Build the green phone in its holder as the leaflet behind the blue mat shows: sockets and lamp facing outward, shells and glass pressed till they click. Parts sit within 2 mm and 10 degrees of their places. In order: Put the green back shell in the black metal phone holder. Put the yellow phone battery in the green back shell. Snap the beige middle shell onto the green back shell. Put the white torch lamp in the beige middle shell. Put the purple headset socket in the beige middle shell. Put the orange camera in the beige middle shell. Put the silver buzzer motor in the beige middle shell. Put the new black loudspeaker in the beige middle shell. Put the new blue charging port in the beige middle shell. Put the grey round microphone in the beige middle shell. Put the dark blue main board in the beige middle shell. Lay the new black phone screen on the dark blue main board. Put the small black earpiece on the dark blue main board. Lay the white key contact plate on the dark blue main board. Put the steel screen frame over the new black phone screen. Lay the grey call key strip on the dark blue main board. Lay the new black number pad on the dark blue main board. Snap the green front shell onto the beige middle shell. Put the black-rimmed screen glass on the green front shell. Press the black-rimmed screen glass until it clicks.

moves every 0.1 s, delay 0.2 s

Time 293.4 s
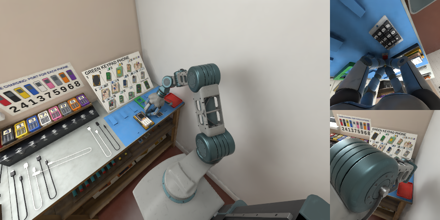C550 R475658379445582482446449434007t500486657i515500659m500512657r488500657e540566344

R500497500
R500494500
R500493500
R500494500
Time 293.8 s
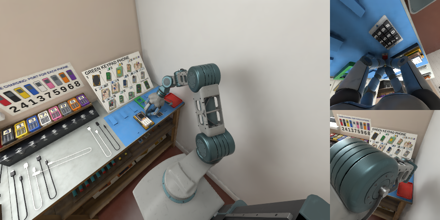C550 R475658379445582482446449434007t500486657i515500659m500512657r488500657e540565344

R500496500
hold
hold
hold
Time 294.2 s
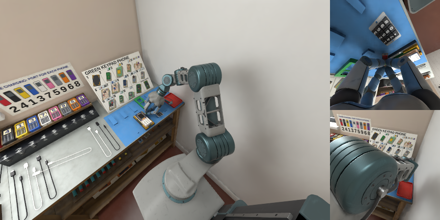C550 R475655379445582482446449434007t500486657i515500659m500512657r488500657e540564343

R499495497502497500500
R498490494503493499500
R496485489506487497500
R493483484508481495500
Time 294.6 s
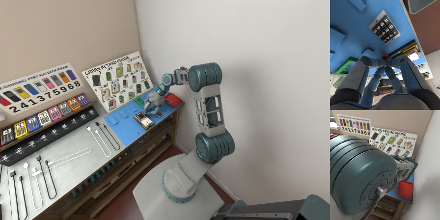C550 R474653378447582481448450430007t500486657i515500659m500512657r488500657e540563342

R491486478510475495500
R491492476510471495500
R491499477508471495500
R492504480506475495500
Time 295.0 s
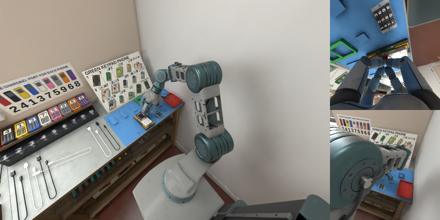C550 R472648371457588477469462413007t500486657i515500659m500512657r488500657e537560338

R495507485504481497500
R497506490502488498500
R499504496501495499500
hold
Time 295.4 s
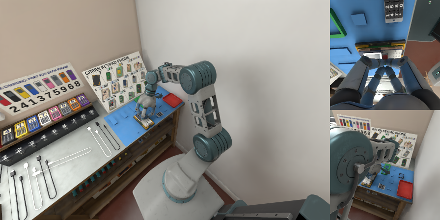C550 R470650363471592473498471404007t500486657i515500659m500512657r488500657e532560336

hold
R500499500500500500500
R500500500
R500501500
R501503500
R501505500
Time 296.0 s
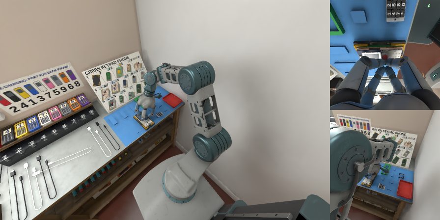C550 R470650362472592473500472404007t500486657i515500659m500512657r488500657e531560335

R501506500500501500500
R500504500
R500502500
hold
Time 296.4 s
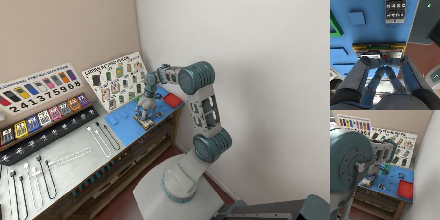C550 R470652362472592473500471404007t500486657i515500659m500512657r488500657e531560336

hold
hold
Rt500502499i496500498m500500499r501500499
Rt500500499i499500499m500502500r498500500
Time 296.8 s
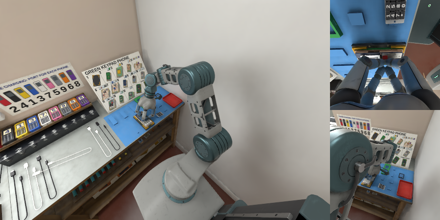C550 R470652362472592473499472404007t500486657i515500658m500512657r488500657e530560336

Rt500498500i501500499m500505501r495500500
Rt500497500i502500499r495500500
Ri503500500
Ri502500500
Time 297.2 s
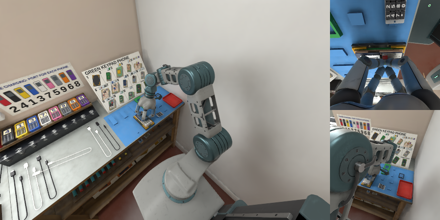C550 R470653362472592473499472404010t500485657i515500658m500514657r487500657e530560336

Rm500501500
hold
R500499500
R500497500
R501494500500502500500
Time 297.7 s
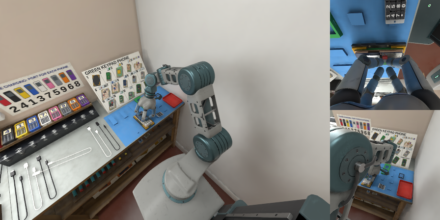C550 R470653362472592473499472404016t500483657i518500657m500517658r483500657e531560336

R502492502500504499500
R506491506498511497500
R510491510496520495500t500499500i501500500m500502500r498500501e507498498
R515493514495529493500t500495500i505500500m500506500r494500501e510499496
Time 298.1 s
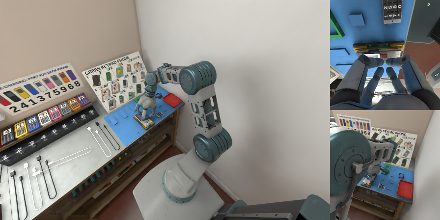C550 R471650363472592474495471404016t500483657i518500657m500517658r483500657e531559335

R519494518494537491500t500497500i502500500m500502500r497500500
R521497520493542491500t500491500i510500500m500509500r490500500
R522499521493543492500t500495500i505500500m500504500r495500500
R523503521493543494500t500488500i512500500m500512500r488500500
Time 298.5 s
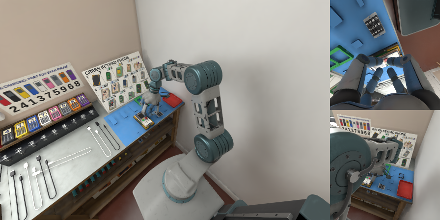C550 R477647370471594480450467420023t500479657i520500657m500521658r479500657e535558333

R522508520493542494500t500492500
R520512519494539495500
R517513516495533497500
R513512512496525498500
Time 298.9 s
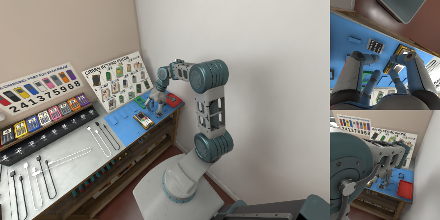C550 R487649379470595489410468469045t500467657i532500658m500532658r468500657e539556332

R508510508497517499500
R503506504499509499500
hold
hold
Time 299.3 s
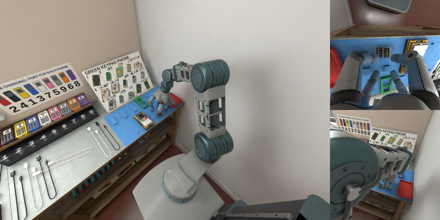C550 R491654383469595493405469503048t500467657i533500658m500534658r466500657e541557334

R500500499
R500502500
R500505500499500500500
R500508500
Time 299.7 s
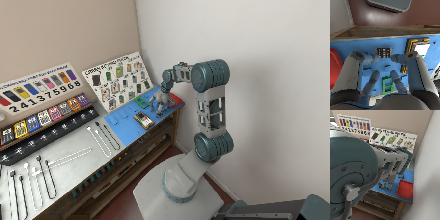C550 R492654384470595494405470504048t500467657i533500658m500534658r466500657e540557333

R500509500499499500500
R500507500
R500504500
R500502500
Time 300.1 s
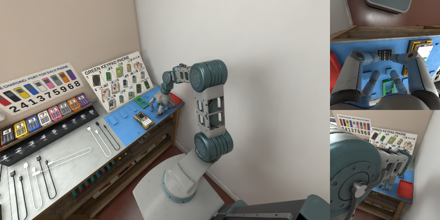C550 R492657384470595493405470503048t500467657i533500658m500534658r466500657e540558335

hold
R500500500
Rt500505500i495500500m500495500r505500500
hold
Rt500505500i495500500m500495500r505500500
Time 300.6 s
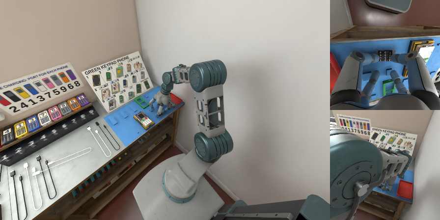C550 R492658384470595493405470503048t500467657i533500658m500534658r466500657e540558336

Rt500501499i498500499m500498499r502500499
Rt500503499i495500498m500497499r503500499
hold
Rm500498499r502500499
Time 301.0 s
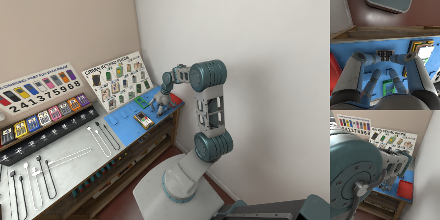C550 R492658384470595493405470503039t500470658i531500658m500529657r471500657e540558336

hold
hold
R500498500
R499495499
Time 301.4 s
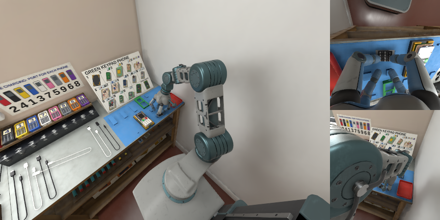C550 R492658384470595493405470503037t500470658i531500658m500526656r474500656e540558336

R495490495501500499500
R490485489503500498500
R482482482505500496500
R476482476506501494500
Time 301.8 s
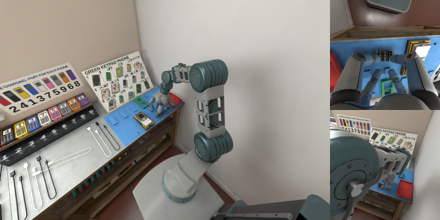C550 R490655382471595494404471503037t500470658i531500658m500526656r474500656e539557334

R471488470507501492500
R470494468508500492500
R473498471508500492500
R477501476507500493500
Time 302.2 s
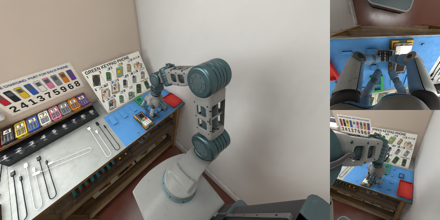C550 R479649370481598505402481501037t500470658i531500658m500526656r474500656e535551321

R484502483504500496500
R490502490502500498500e495502496
R496501495501500499500
hold
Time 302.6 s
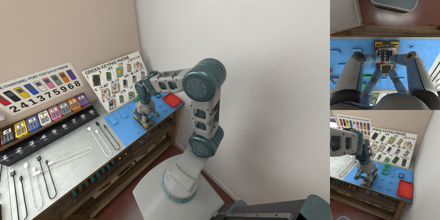C550 R472650363487598512401487500037t500470658i531500658m500526656r474500656e532550318

hold
R500500501500500500500
R500500500
R500502500
R500503500
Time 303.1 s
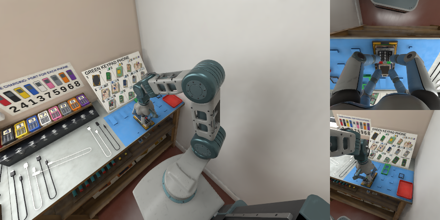C550 R472650362488598512401488500037t500470658i531500658m500526656r474500656e531551318

R500504500
R500505500
R500504500
R500502500
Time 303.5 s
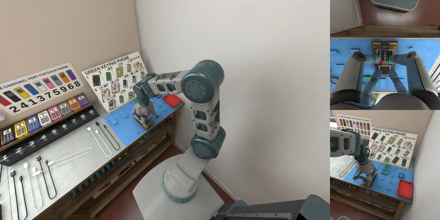C550 R472651362488598512401488500037t500470658i531500658m500526656r474500656e531551318

R500501500
hold
hold
hold
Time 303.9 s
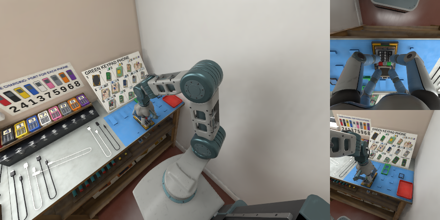C550 R471652362488598512401488500037t500470658i531500658m500526656r474500656e530551318

Rt500502499i496500498m500501500r499500500
Rt500500499i499500499m500503501r496500501
Rt500497499i502500499m500506501r494500501
Rt500497500i503500500m500507501r494500501
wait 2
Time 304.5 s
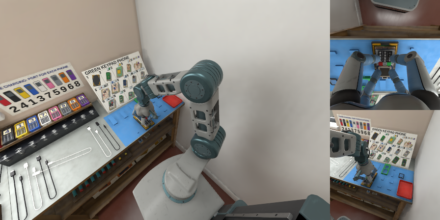C550 R472652362488598512401488500040t500469657i531500657m500528657r471500656e530551318

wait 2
R500499500
R500497500
R500494500
R500491500
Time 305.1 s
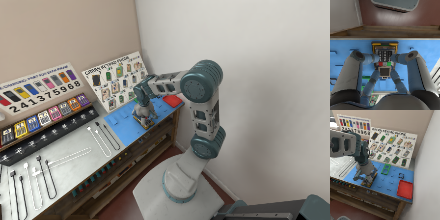C550 R472652362488598512401488500048t500467657i533500657m500534657r467500657e530551318

R500491500
R500492500
R500495500
hold
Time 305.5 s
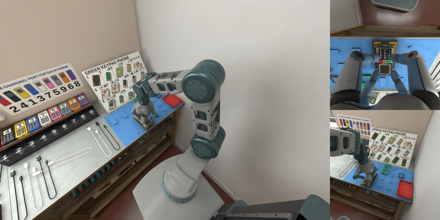C550 R471649362488598512401488500048t500467657i533500657m500534657r467500657e531551317

hold
R499499505
R497498511499500499500
R494497519498500498500
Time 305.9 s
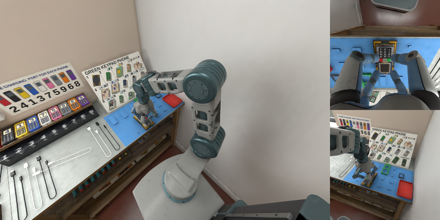C550 R472648362488598512401488500048t500467657i533500657m500534657r467500657e532550317

R492496526498500498500
R491496534498500497500
R490496539497500497500
R488498541497500497500
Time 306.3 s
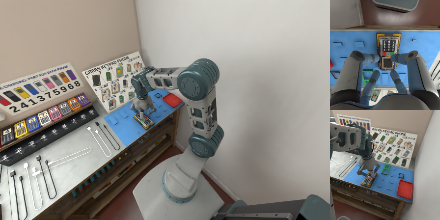C550 R469646370490599510401490500048t500467657i533500657m500534657r467500657e528552322

R489500541497500497500t500494500i506500500m500506500r493500500
R489504540497501497500t500493500i507500500
R489507538498501497500i505500500e476522531
R490511534499500498500t500491500i509500500m500509500r491500500
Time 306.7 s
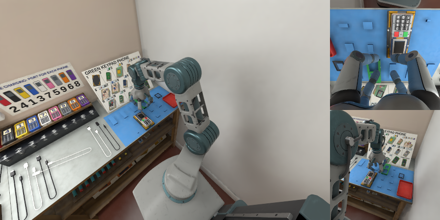C550 R465645386495600505400494501050t500466657i534500657m500535657r466500657e517557335

R492514530499500498500
R493515525499500498500
R494514520499500499500
R497510513
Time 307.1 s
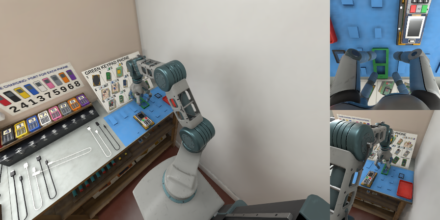C550 R460650402499600501400499501072t500454658i545500657m500545657r455500657e505568350

R498507508500500500500
R499503504
hold
hold
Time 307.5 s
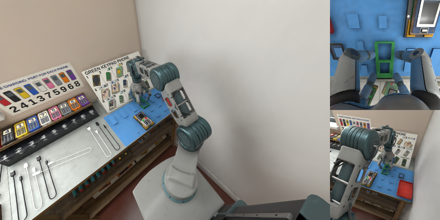C550 R459654407500600500400500501074t500453658i546500657m500546657r454500657e503571353

hold
R499502500
R500505500
R500508499
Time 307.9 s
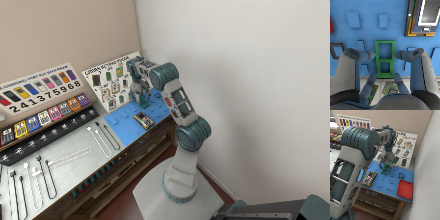C550 R459655408500600500400500501074t500453658i546500657m500546657r454500657e503571353

R500509499
R500507500
R500504500
R500502500
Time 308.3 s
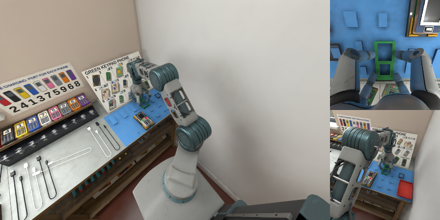C550 R459658407500600500400500501074t500453658i546500657m500546657r454500657e502572354

hold
Rt500505500i495500500m500495500r504500500
hold
Rt500505500i495500500m500495500r504500500
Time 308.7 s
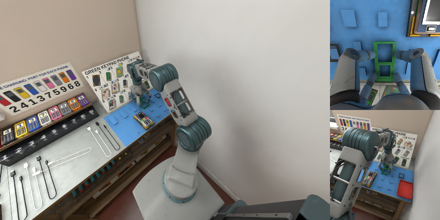C550 R459659407500600500400500501074t500453658i546500657m500546657r454500657e502572354

Rt500505500i495500500m500495500r504500500
Rt500502500i497500500m500498500r502500500
Rt500505498i493500498m500493498r506500498
Rt500505498
hold
Rr506500499
hold
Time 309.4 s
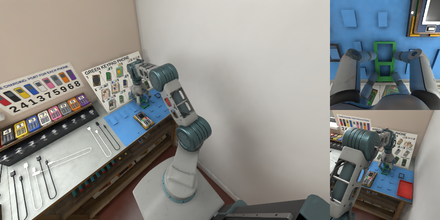C550 R459659408500600500400500501067t500457657i543500658m500543657r457500657e502572354

hold
R500498500
R500496500
R500492500
R500489500
R501486498
R501485494
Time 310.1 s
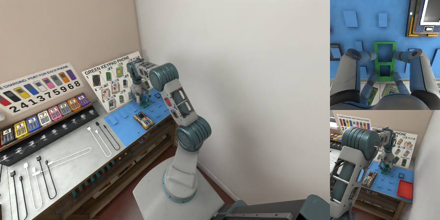C550 R459656407500600500400500501067t500457657i543500658m500543657r457500657e503571353

R503485485
R505485476
R507487466
R509490459
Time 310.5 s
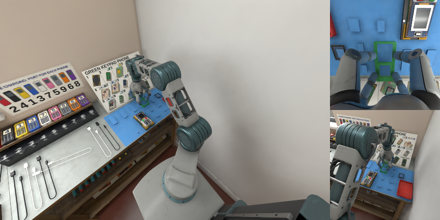C550 R460649402500600500400500501067t500457657i543500658m500543657r457500657e506566348

R510494456
R510498455
R509503456
R508507459e516494478
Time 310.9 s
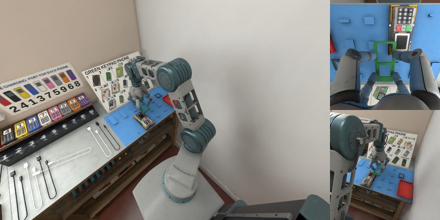C550 R464647386500600501400499501067t500457657i543500658m500543657r457500657e512560339

R507508466e512495483
R506508473e508497488
R503507482
R503505489
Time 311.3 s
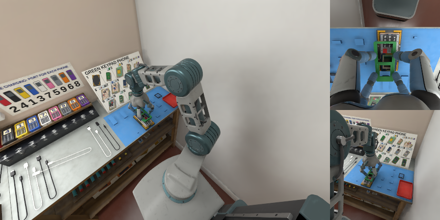C550 R467649370500600501400500501067t500457657i543500658m500543657r457500657e519556329

R502503494
R500501498
R500500500
hold
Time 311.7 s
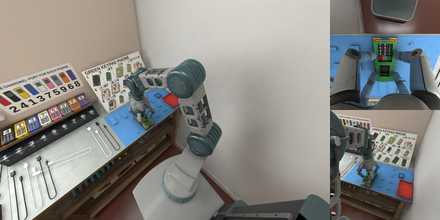C550 R468651365500600500400500501067t500457657i543500657m500543657r457500657e521555327

hold
R500501500
R500502500
R500504500
R500504500
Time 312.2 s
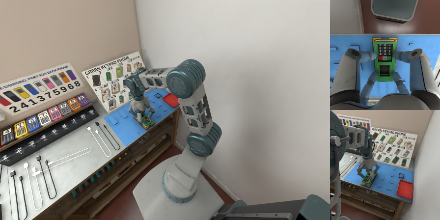C550 R468652366500600500400500501067t500457657i543500657m500543657r457500657e520555327

R500503500
R500502500
hold
hold
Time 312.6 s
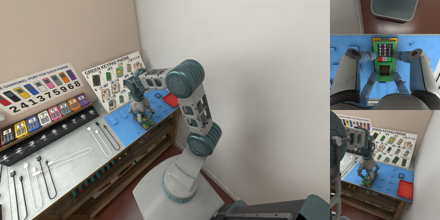C550 R468653366500600500400500501067t500457657i543500657m500543657r457500657e520555327

hold
R500501500
R500502500
R500504500
R500506500
R500508500
R500510500
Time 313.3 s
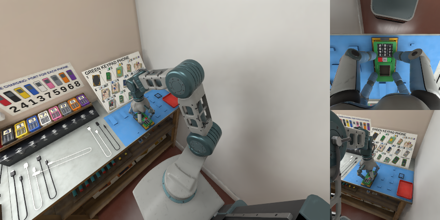C550 R468654366500600500400500501067t500457657i543500657m500543657r457500657e520555327

R500510500
R500510500
R500510500
hold
